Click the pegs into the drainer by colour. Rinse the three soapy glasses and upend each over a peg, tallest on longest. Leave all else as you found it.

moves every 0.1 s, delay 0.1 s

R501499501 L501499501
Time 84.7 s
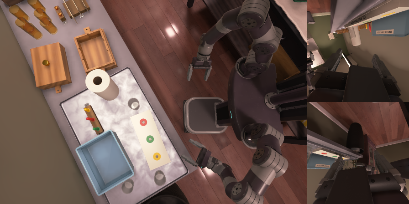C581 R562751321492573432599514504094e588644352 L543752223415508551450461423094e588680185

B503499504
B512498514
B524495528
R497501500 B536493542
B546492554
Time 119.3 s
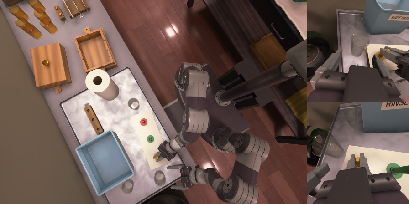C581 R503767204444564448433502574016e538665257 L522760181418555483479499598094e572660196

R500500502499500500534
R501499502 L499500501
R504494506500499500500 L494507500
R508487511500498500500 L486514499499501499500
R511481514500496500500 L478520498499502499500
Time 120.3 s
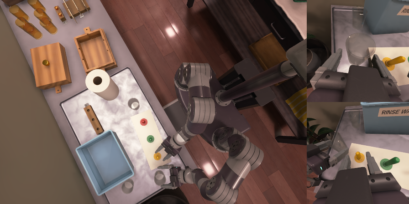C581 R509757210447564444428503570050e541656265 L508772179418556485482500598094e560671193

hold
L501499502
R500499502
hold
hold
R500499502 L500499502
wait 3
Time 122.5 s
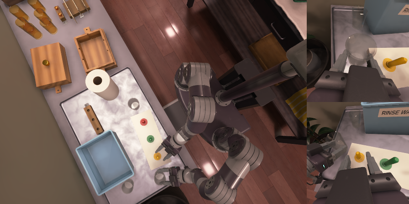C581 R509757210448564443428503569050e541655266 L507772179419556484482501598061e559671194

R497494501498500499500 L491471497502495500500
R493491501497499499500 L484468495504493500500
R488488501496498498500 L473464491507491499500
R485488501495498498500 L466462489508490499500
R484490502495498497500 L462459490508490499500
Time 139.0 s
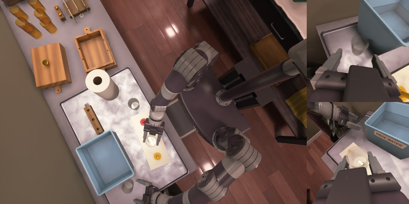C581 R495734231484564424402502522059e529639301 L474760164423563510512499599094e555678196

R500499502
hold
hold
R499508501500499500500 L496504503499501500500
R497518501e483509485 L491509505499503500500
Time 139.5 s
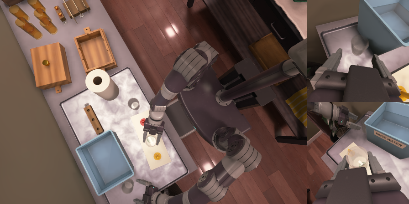C581 R495734231485564424402502522059e529639301 L474760164423563510512499599094e555678196

R496527501500499500500e476515479 L486514505499505500500
R497533500500498500500 L483517504499506500500
R500537501 L482519504500506500500
R501535502499498500500 L482518504500505501500
R502529503 L485514504500504501500
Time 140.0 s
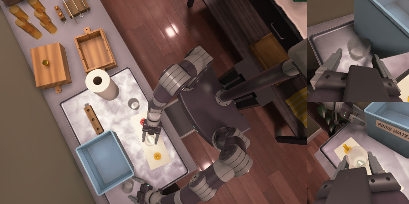C581 R493751230487564424402503519059e517647291 L466769166424563516521500598094e549686193

R502522503500499500500 L489510504499503500500
R502511502 L494504502
R502504502 L499501501
hold
hold
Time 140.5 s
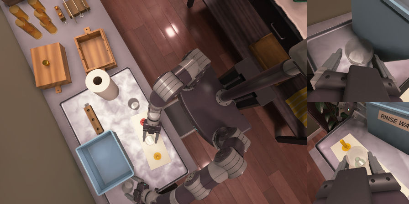C581 R493758231487562423401501517059e512655287 L462773167425563519525501597094e544692192

hold
hold
L499499501
hold
hold
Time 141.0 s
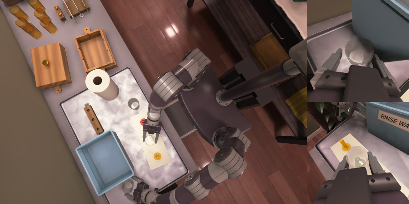C581 R493758231487562423401501517059e512655287 L461773167425563518525501597094e544692192

hold
R502504502502500498523 L500499501500500500460
L500499501500500500460
L500499501500500500460
L501498501500500500490
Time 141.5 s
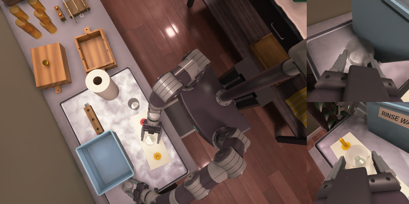C581 R494759231488564424402502517082e512656286 L461773167425563519525501597061e544693192

R501498501500500500500 L501498501500500500490
L501498501500500501490
R501499501
L501499501
hold
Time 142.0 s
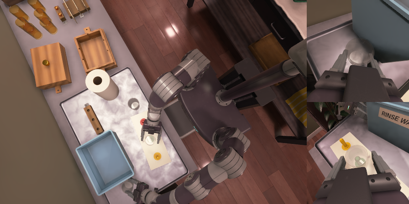C581 R494759231488564424402503517082e512655286 L461773167424563519525501597061e544693192

hold
hold
hold
hold
L501498501
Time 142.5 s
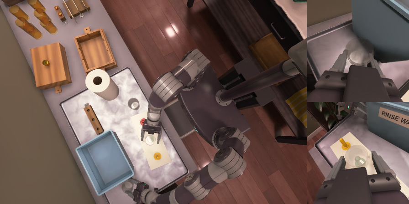C581 R494759231488564424402503517082e512655286 L461773167424563519525501597061e544693192

hold
hold
hold
R502492506 L501495501500499500500
R503483513 L502490501500498500500
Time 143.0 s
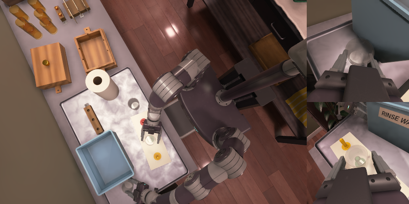C581 R494759231488564424402503517082e512655286 L461773167424563519524501597061e545692192

R505475520499501499500 L501485501501496499500
R505472523 L499482500502495499500
R503474519499501498500 L494483491503492498500
R501479513499501496500 L488486480504490498500
R498484505498502494500 L477486472506487497500
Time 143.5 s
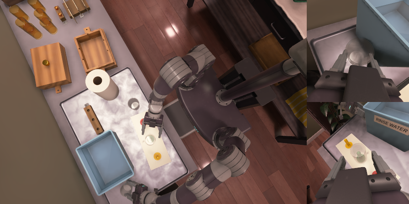C581 R495747240488563423402505519082e518645296 L460765164424564513515497599061e545687193

R495488500498502493500 L469483470507485497500
R492491498498503493500 L465475473508484497500
R490492498498503493500 L466467477509483497500
R489493497497503493500 L470457482509483497500
R489494496497503493500 L474452487509484497500
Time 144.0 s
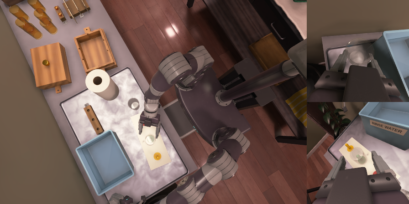C581 R491742240492562422404517523082e517642299 L444754150427568503487482597061e536687189

R489495496497504494500 L480450492509485497500
R489495496497503495500 L485452499509485496500
R490495496498503495500 L487458511508486496500
R490495496498503495500 L488464523507487496500
R490495497497503495500 L490473537508489495500
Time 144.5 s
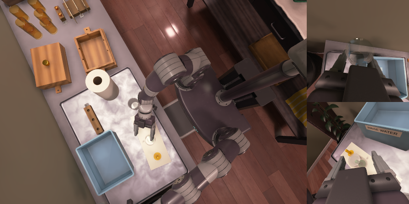C581 R485739237494559420408528528082e513642299 L434731150432573495461470587061e531680191

R490495498497503495500 L492480547509489493500
R490495497497502495500 L495490553509489492500
R491496496497502495500 L498499553508490493500
R491495496497503496500 L502513550508490493500
R492495497497503496500 L505524547508490492500
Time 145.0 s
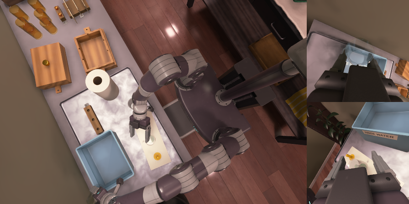C581 R479737235496555417413538530082e509643298 L431726174443582494441464573061e527671205

R492495496497503496500 L508534543508490492500
R492495496497502496500 L508539538507491492500
R492496496497502496500 L507545528506491493500
R493496497496502496500 L506548519505491494500
R493495496496502496500 L505548510505491495500
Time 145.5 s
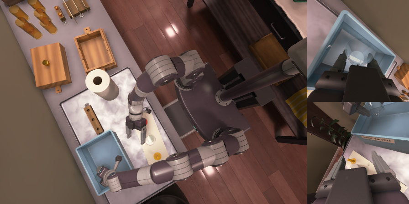C581 R475735233497551414417547531082e506644298 L433746193455589495425466556061e523672214

R493495497497502497500 L504543505504492496500
R495496497497502497500 L503531502503494498500
R497497498 L502519501502495499500
R498497498498501498500 L501511500502495499500
R497496498497501498500 L501508500503494499500
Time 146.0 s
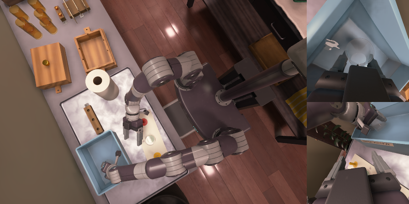C581 R471734232497547412421552531082e503646298 L434763195461592496417467544061e519683215

R494495497496502497500 L501505502506492499500
R492495497495502496500 L501503505510490500500
R491495497495502496500 L502503507513489500500
R491494496495503496500 L501503508514489501500
R491494496495503496500 L501502509515488501500
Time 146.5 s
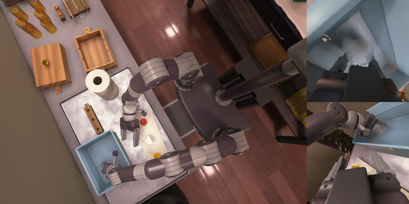C581 R467732230497541409425560529082e500648297 L434766197462593504411462524061e518687213

R492494497495502495500 L503502510516488500500
R492494497495502495500 L503502511516489500500
R491494496495503496500 L503503511516489500500
R492495497495503496500 L503503511516489500500
R492495497495502496500 L503502511516489500500
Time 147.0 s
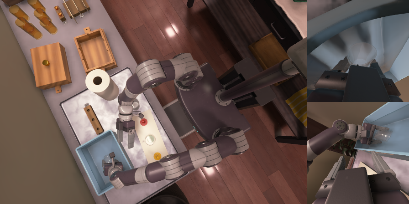C581 R462729228496533406431568527082e497650297 L434768202460589520409459497061e518690210

R492495497495502496500 L501498509515490502500
R493496498496502497500 L498495507514491503500
R495496498497502498500 L497495505511493503500
R497497499498501498500 L498497504508495502500
R499498499 L500497502
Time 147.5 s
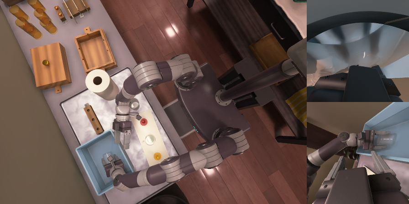C581 R458727227495527404437574524082e494653297 L433768206453581535412461472061e519691208

L501498501501499501500
hold
hold
L502499500
hold
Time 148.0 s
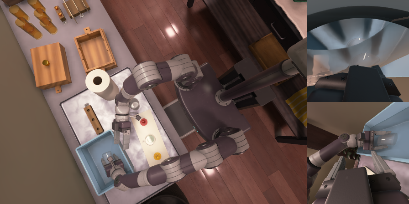C581 R457727227495526404438575523082e493653297 L433767207451579537414461468061e519691208

L503499500
R502499500 L503500500
hold
hold
hold
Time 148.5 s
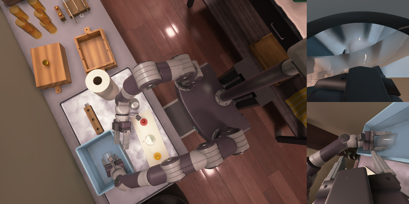C581 R458727226495526404438575523082e494653297 L433768207451579537414461468061e520691207

R500498499499501500512 L500491500503499502500
R498498499498501499500 L499484501505498503500
R497497499498501498500 L498477501507497504500
R497496499497502498500 L498475502509496505500
R496496499497502498500 L498472502510495506500
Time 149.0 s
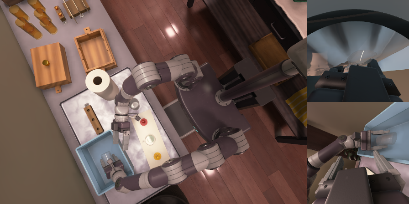C581 R456726226494524403440576522094e493654296 L432761207446574541417460462061e521688207

R496497499497502498500 L499473502510496505500
R496497499497502497500 L499472502509496505500
R495496498497502497500 L501473502509495506500
R494495498497501497500 L502472501509494506500
R493494498496502497500 L504470500509494505500
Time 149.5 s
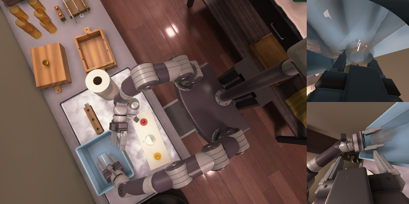C581 R453725225492519402444580520094e491655296 L431747208435560547425459448061e524681205

R488493498493504494500 L509463497506493505500
R482492496490505492500 L516457495503492504500
R480493492488505491500 L521456496502493503500
R482495489489504491500 L522461499502495502500
R486497488491503493500 L518470501502497502500
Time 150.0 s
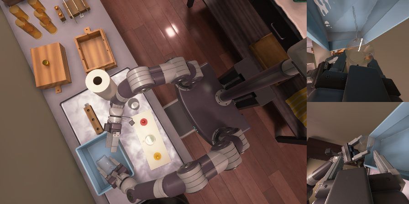C581 R445722222487505401456589510094e487660295 L437728206425551543435459436061e533665207

R490498488493502495500 L513479503502499501500
R495499493 L508489503
hold
hold
hold
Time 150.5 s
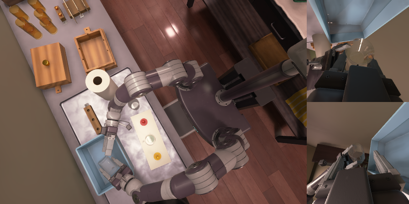C581 R441722218485498401462592504094e484665291 L442721207424549543437459434061e540657209

hold
hold
hold
hold
hold
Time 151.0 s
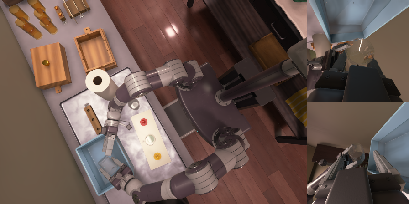C581 R441722218485498401462592504094e484665291 L442721207424549543437459434061e540657209

hold
hold
hold
hold
hold
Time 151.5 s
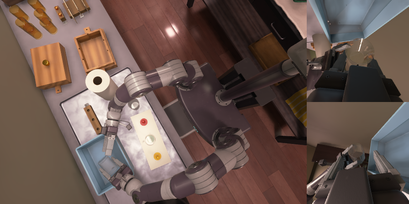C581 R441722218485498401462592504094e484665291 L442721207424549543437459434061e540657209

hold
hold
hold
hold
hold
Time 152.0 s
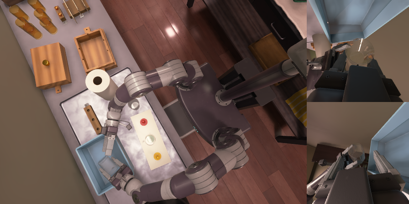C581 R441722218485498401462592504094e484665291 L442721207424549543437459434061e540657209

hold
hold
hold
hold
hold
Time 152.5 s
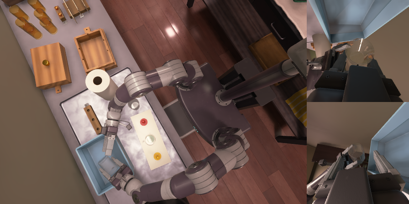C581 R441722218485498401462592504094e484665291 L442721207424549543437459434061e540657209

hold
hold
R501498493
R501498486
R501498481
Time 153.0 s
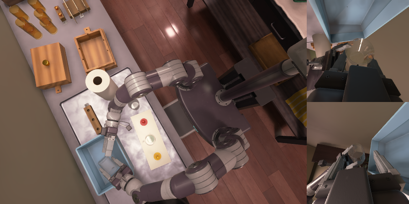C581 R441721216485498401462592504094e484665291 L442721207424549543437459434061e540657209

R501498479499501499500
R501497481
R501498485
R501498492
hold
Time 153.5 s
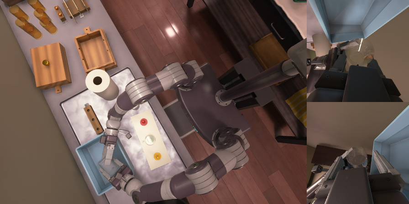C581 R441721207484497401463593503094e486667285 L442721207424549543437459434061e540657209

hold
hold
R501499501
hold
R501499501
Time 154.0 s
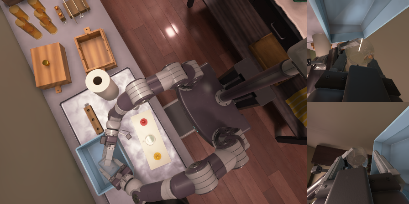C581 R441721207484497401463593503094e486667285 L442721207424549543437459434061e540657209

R500499501
hold
R501499501
hold
hold
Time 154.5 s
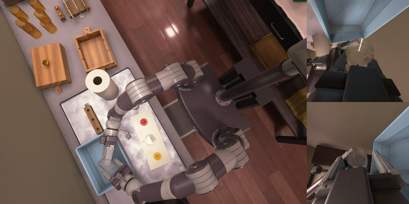C581 R440721207484497401463593503094e486667285 L442721207424549543437459434061e540657209

R502499501500500500460
R502499501500500500460
R501499500500500500460
R501499500500500500460
R501499500500500500490
